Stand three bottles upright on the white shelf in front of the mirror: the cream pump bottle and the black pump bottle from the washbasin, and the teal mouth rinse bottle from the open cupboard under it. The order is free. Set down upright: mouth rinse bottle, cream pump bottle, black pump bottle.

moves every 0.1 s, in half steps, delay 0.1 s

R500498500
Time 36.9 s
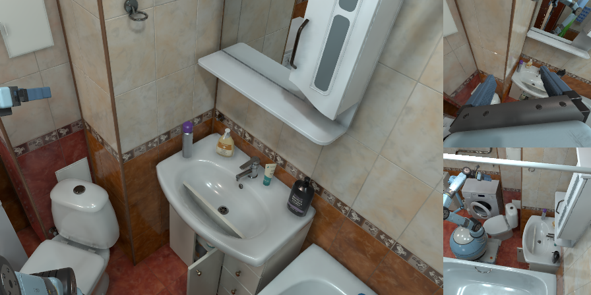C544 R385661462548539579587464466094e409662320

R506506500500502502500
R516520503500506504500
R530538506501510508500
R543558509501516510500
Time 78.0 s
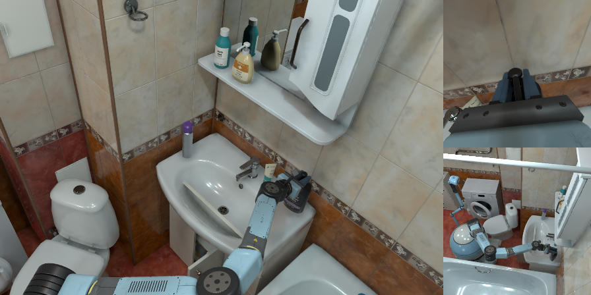C544 R603770500573521565567500425027e518741362

R415430453500504500500e470442440
R417426464500504498500e468436451
R418420470502504498500e463432461
R419412480502504498500e460426473
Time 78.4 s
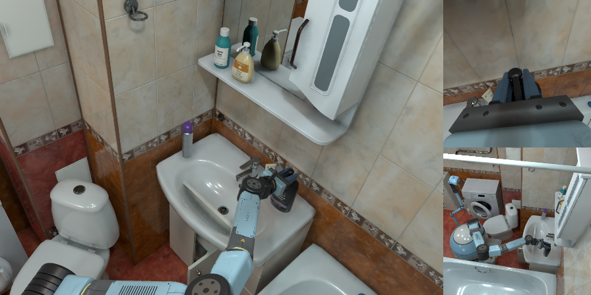C544 R585756491575521563565500424027e511728350

R423408486e457424483
R428404497502504498500e454422495
R433400505e454422505
R437398515e453424514
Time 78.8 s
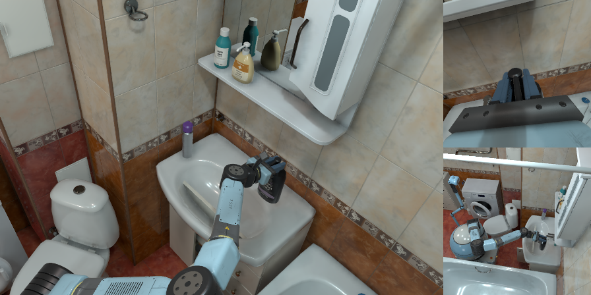C544 R570739489576521561562500422027e502712346

R442396522500502498500e452426520
R448396530500504498500e454430531
R449396534
R451398534
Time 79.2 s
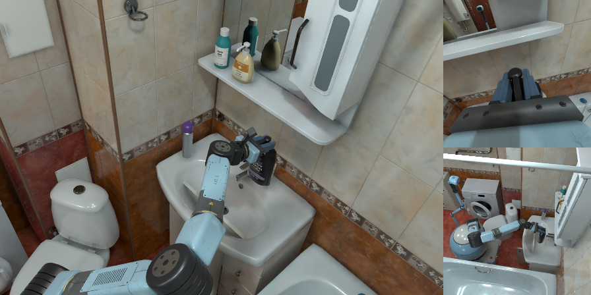C544 R559719494577521560561500421027e492696350

R451396536502502498500e455444535
R455396537e459452537
R459396539e459456537
R461394539e463460539
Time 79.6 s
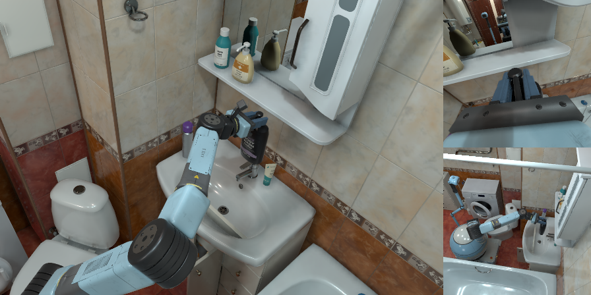C544 R549699502578521559560500420027e482683358

R465396541500498498500e469468540
R471394542500496498500e475476542
R477392544502494498500e483482545
R484392547502494498500e492492552
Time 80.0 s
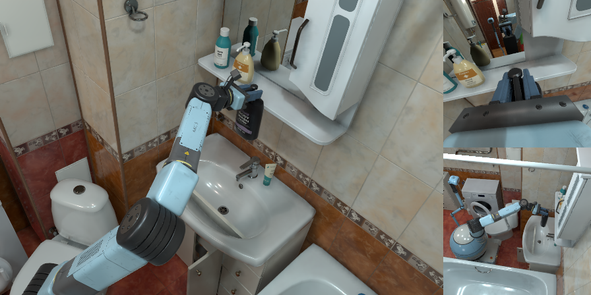C544 R542678511577521560562500421027e475676366

R490394549502494498500e502500558
R504408556502492498500
R520424560502492498500
R538452561
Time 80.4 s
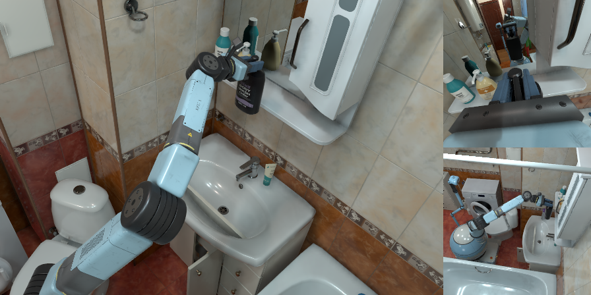C544 R542658522574520564566500425027e474676378

R546474560e530538582
R554496558500498500500
R558508557
R554512552
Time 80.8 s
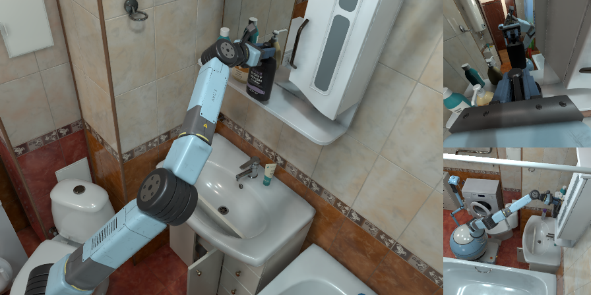C544 R553655535573521566567500426027e480683396

R551514546e519544570
R540508533
R524504522
R509496509
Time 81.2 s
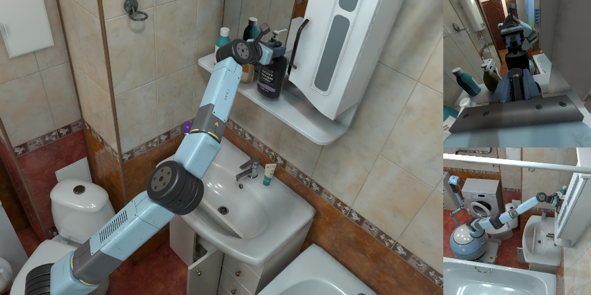C544 R563659545573520566567500426027e484692410

R504494502
hold
hold
hold
